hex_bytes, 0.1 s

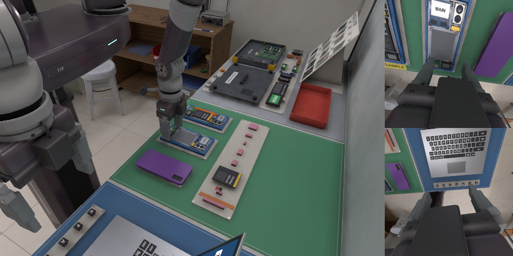R -186 296 214, 0 100 0, -37 0 -93, 94. L -54 509 617, 0 100 0, -46 0 -89, 68. Base. Camera 1362, 2 63 78, 100 -2 0

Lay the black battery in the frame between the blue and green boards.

80080080080080080000090A8597F97FC7F27FE45D800800800
